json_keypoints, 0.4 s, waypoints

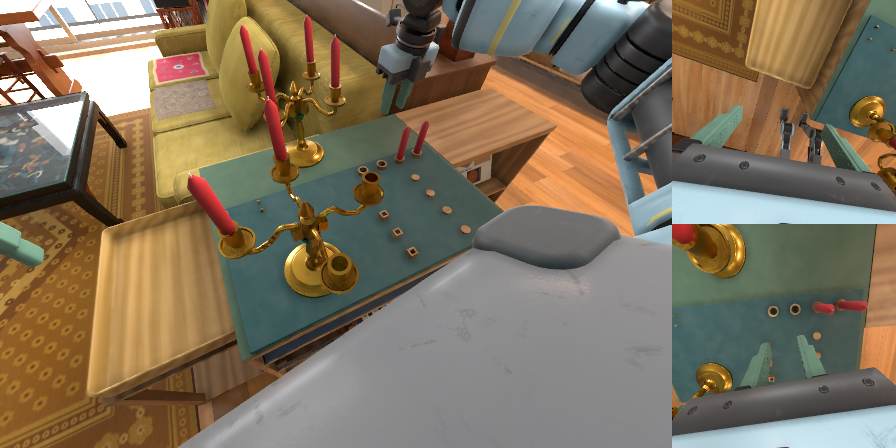R 599 -444 233, 14 1 -99, 2 -100 -1, 37. L 473 225 305, 0 0 -100, 0 -100 0, 110. Base. Head -32 54. Camera 199 -39 528, 50 -31 -81, -53 -85 0
{"right": {"points": [581.9, -445.5, 351.6, 597.9, -415.7, 233.0, 599.2, -472.5, 232.5]}, "left": {"points": [473.3, 225.1, 425.5, 473.1, 159.7, 305.7, 473.3, 289.7, 305.3]}, "base": [0.0, 0.0, 0.000], "head": [-0.560, 0.941]}

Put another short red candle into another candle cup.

{"right": {"points": [586.9, -543.5, 276.3, 611.1, -514.3, 158.9, 612.0, -571.1, 158.7]}, "left": {"points": [473.2, 225.0, 425.5, 473.0, 159.7, 305.7, 473.1, 289.7, 305.3]}}
